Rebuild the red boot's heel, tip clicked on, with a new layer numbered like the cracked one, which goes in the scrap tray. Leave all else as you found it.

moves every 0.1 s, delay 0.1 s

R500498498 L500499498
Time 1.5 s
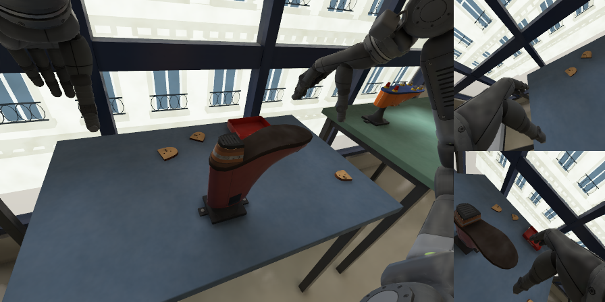C538 R557544363500600500441500581096t515488623i521606624m504606625r487607622l472604602e611553311 L452536325500600500559500419096t515512623i521394624m504394625r487393622l472396602e414509248

hold
Li501500500r500511501l500502501
R499499499 Li502500500m501500500r500542494l502524507
Li502500500m502500500r502563467l506554496
Lr503551448l507561468
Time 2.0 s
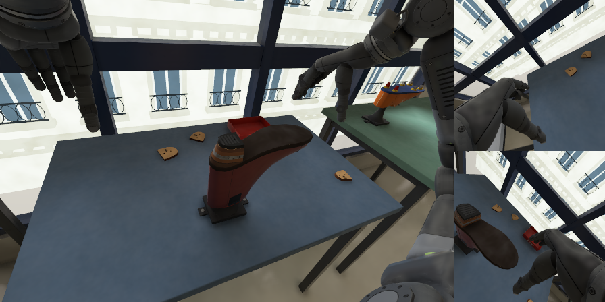C538 R557544363500600500441500581096t515488623i521606624m504606625r487607622l472604602e611553311 L452536325500600500559500419096t515512623i522395624m505394625r487423620l473411608e414509248

Ll505539455
Ll501511465
Ll500499484
Lr500499495l500499494
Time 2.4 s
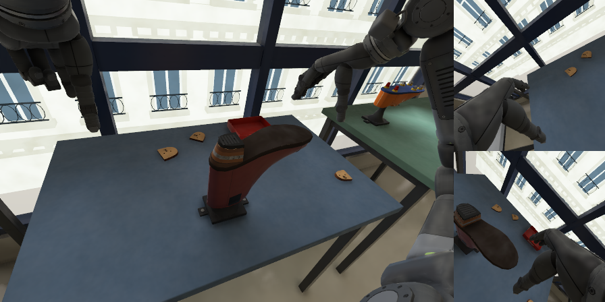C538 R557544363500600500441500581096t515488623i521606624m504606625r487607622l472604602e611553311 L452536325500600500559500419096t515512623i523394624m506394625r490461571l478462564e414509248

Ll501500497
Ri501500500r500489501l500498501
Ri502500500m501500500r500458494l502476507
Ri502500500m502500500r502437467l506446496
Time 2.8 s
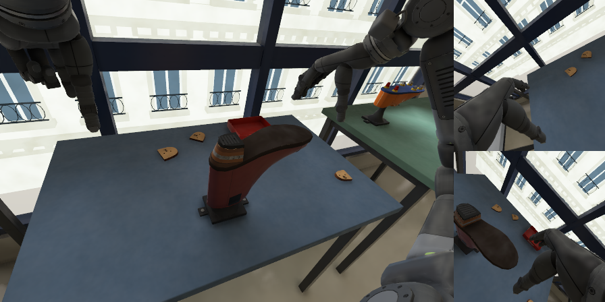C538 R557544363500600500441500581096t515488623i522605624m504606625r487599622l472602603e611553311 L452536325500600500559500419096t515512623i523394624m506394625r490460567l479461560e414509248

Rm502500500r503449447l507439468
Rr502477457l505461455
Rl501489465
Rr500500496l500500486
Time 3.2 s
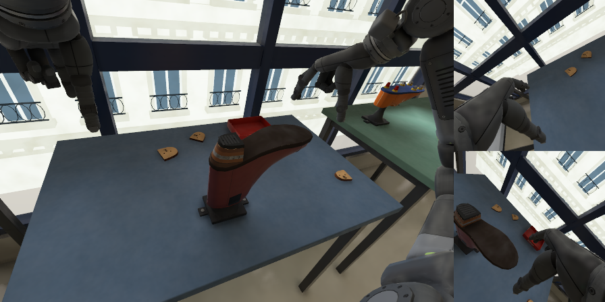C538 R557544363500600500441500581096t515488623i523606624m506606625r490540572l479537570e611553311 L452536325500600500559500419096t515512623i523394624m506394625r490460566l479461560e414509248

Rr500500498
Rr500500498l501500498 B499497503
Rr500500498 B498491509
Rr500500498l501500498 B496481519
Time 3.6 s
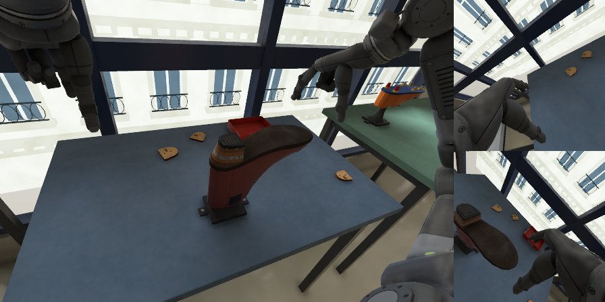C538 R557544363500600500441500581096t515488623i523606624m506606625r490540569l479538562e612553311 L452536325500600500559500419096t515512623i523394624m506394625r490460566l479461560e415509249

Rr500500498 B494471528
R503500500l500500499 B493462536
B492455543
Rr500501499l500501499 B491449549
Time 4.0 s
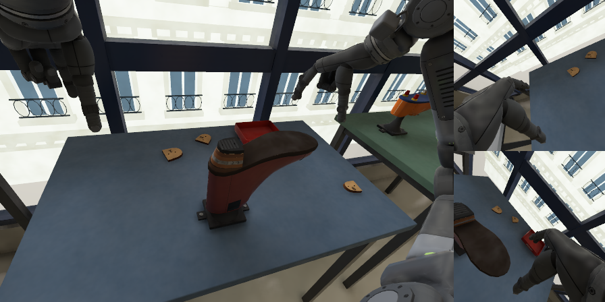C538 R557544363500600500441500581096t515488623i523606624m506606625r490539567l479538561e611553309 L453536326500600500559500419096t515512623i523394624m506394625r490460566l479461560e413509250

B490445554
B490441557
B490440558
B490441556
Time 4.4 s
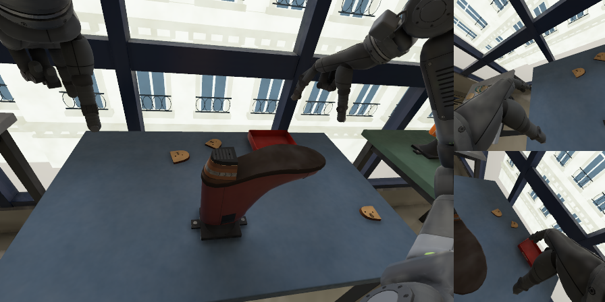C538 R557544363500600500441500581096t515488623i523606624m506606625r490540566l479539560e610553308 L452536326500600500559500419096t515512623i523394624m506394625r490460566l479461560e413509250

B491444554
B491447552
B492453546
B492460539
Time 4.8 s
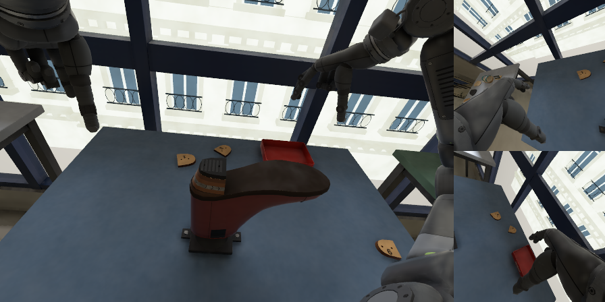C538 R556544363500600500441500581096t515488623i523606624m506606625r490540566l479539560e610552308 L452536325500600500559500419096t515512623i523394624m506394625r490460566l479461560e412509249

B494468531
B495478522
B497487513
hold
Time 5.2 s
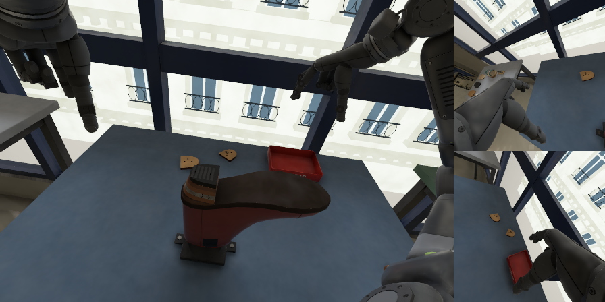C538 R556544363500600500441500581096t515488623i523606624m506606625r490540566l479539560e610552310 L452536325500600500559500419096t515512623i523394624m506394625r490460566l479461560e412509248

hold
hold
hold
L502499500
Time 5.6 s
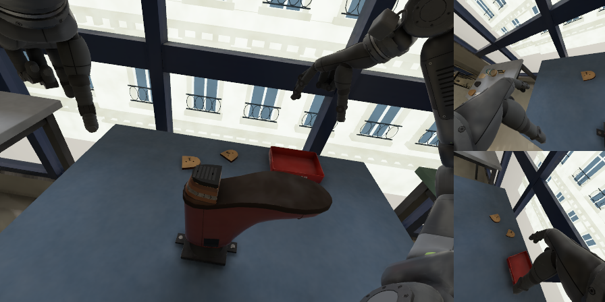C538 R557544363500600500441500581096t515488623i523606624m506606625r490540566l479539560e612552311 L452536325500600500559500419096t515512623i523394624m506394625r490460566l479461560e414509248

hold
hold
hold
L510502496500505500500t500498500i501505501m500502500
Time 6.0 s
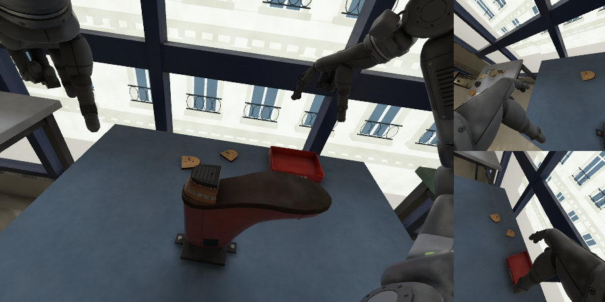C538 R557544363500600500441500581096t515488623i523606624m506606625r490540566l479539560e611553311 L452536325500600500559500419096t515512623i523394624m506394625r490460566l479461560e414509248

L523505495500510500500t500493501i501510501m500507500
L536508494500516500500t500489501i500514501m500512500
L541510493500519500500t500486501i500512500m500512500
L545511492500520500500t500488500i500511500m500512500
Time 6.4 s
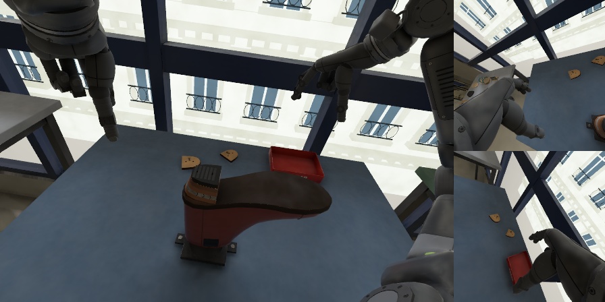C538 R557544363500600500441500581096t515488623i523606624m506606625r490540566l479539560e611553311 L463539324500600500545500411083t515503624i524407626m506403625r490460566l479461560e415510250

L544511491501520500500t500490500i500510500m500512500
L544510491501520499500t500495500i500505500m500511500e511504510
L544511492500520499500t500494500i500504500m500505500e514503511
L544510492500520500500m500503500e516494506
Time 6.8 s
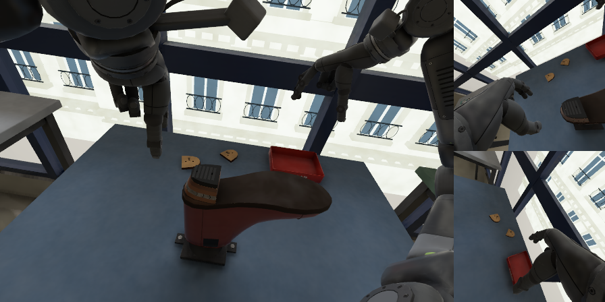C538 R557544363500600500441500581096t515488623i523606624m506606625r490540566l479539560e611552311 L481544321500600500518500402059t515492624i524418626m506417625r490460566l479461560e419512254

L543510492500519500500t500499500i500501500m500501500e518485500
L537508493500516499500t500496500i500503500m500504500r500500499l500499499e517483497
L527506494500512499500t500498500i500501500m500501500e514488498
L513502496500507499500t500496500i500502500m500502500e508493499
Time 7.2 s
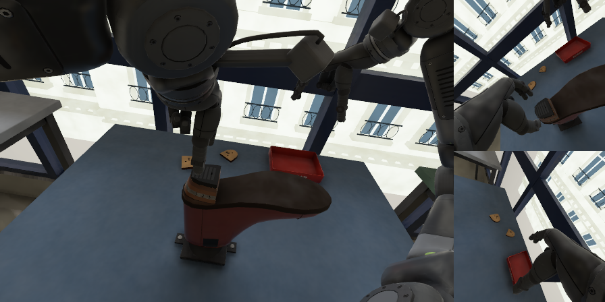C538 R557544363500600500441500581096t515488623i523606624m506606625r490540566l479539560e611552311 L497548319500600500492500400053t515488624i524420626m506420625r490460566l479461559e425508255

L504500498t499500500i500499500m501499500e503498500
L499499499t500501500l500501501
Lt500501500
Lm500499500
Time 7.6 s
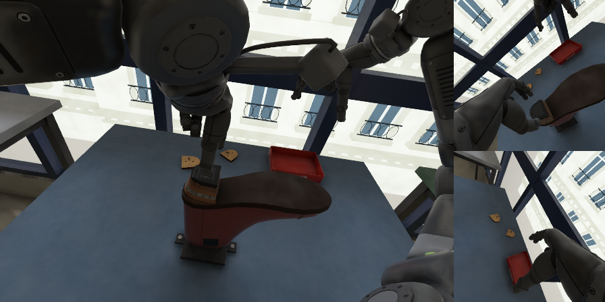C538 R557544363500600500441500581096t515488623i523606624m506606625r490540566l479539560e611552311 L500549318500600500488500401052t515487624i524420626m507420625r490460566l479461559e427506254

hold
L499498498
hold
L499498498
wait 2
L500510498e502497499
L500520497e502495497
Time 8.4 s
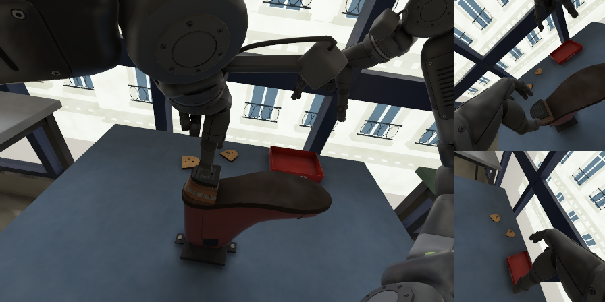C538 R557544363500600500441500581096t515488623i523606624m506606625r490540566l479539560e611552311 L500549318500600500488500401053t515487624i524420626m507419625r490460566l479461560e427506254

L499525497e503498500
L499522498501500501500
L499513499
hold
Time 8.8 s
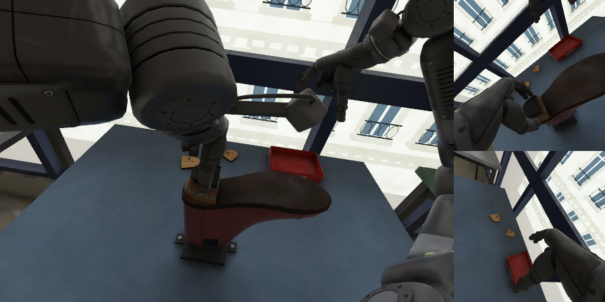C538 R557544363500600500441500581096t515488623i523606624m506606625r490540566l479539560e611553311 L499559318499600500488500401053t515487624i524420626m507419625r490460566l479461560e427505254

hold
Lt500497500i500503500m500503500
Lt500495500i500505500m500505500
Lt500495500i500505500m500505500
Lt500496500i500500499m500505500
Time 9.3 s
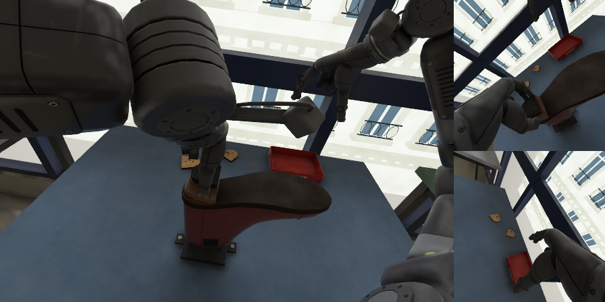C538 R557544363500600500441500581096t515488623i523606624m506606625r490540566l479539560e611552311 L499559318499600501488500401047t515484624i524421626m507422625r490460566l479461560e427506254

Lt500496500i500499500m499500500
Lt500496500m500499500
Lt500496500
Lt501493499i499504500m500505499l500500499
